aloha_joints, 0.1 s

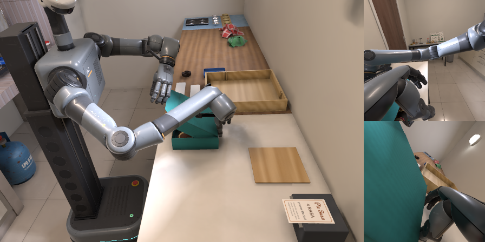R joints 45 47 -31 84 94 -72 -48, 635 -163 41, 3 13 -99, 23 96 13, 55, tips 16 11 123, 27 82 125, 6 83 125, -16 82 121. L joints 60 42 -45 122 104 -65 15, 372 -100 184, -49 -19 -85, -22 97 -9, 55, tips 17 -11 124, 27 -82 125, 6 -83 124, -16 -82 121. Torso joints 559. Base. Camera 478 -1053 712, 0 82 -57, 100 -5 -8
[1.045, 0.738, -0.788, 2.121, 1.818, -1.142, 0.257, 0.57, 0.017, -0.011, 0.124, 0.027, -0.082, 0.125, 0.006, -0.083, 0.124, -0.016, -0.082, 0.121, 0.783, 0.817, -0.538, 1.465, 1.640, -1.261, -0.845, 0.57, 0.016, 0.011, 0.123, 0.027, 0.082, 0.125, 0.006, 0.083, 0.125, -0.016, 0.082, 0.121, 0.559, 0.000, 0.000, 0.000]

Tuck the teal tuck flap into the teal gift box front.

[1.016, 0.746, -0.817, 2.145, 1.765, -1.114, 0.236, 0.57, 0.017, -0.011, 0.124, 0.027, -0.083, 0.124, 0.006, -0.083, 0.124, -0.016, -0.083, 0.121, 0.784, 0.816, -0.539, 1.463, 1.640, -1.261, -0.845, 0.57, 0.017, 0.011, 0.124, 0.027, 0.082, 0.125, 0.006, 0.083, 0.125, -0.016, 0.082, 0.121, 0.559, 0.000, 0.000, 0.000]
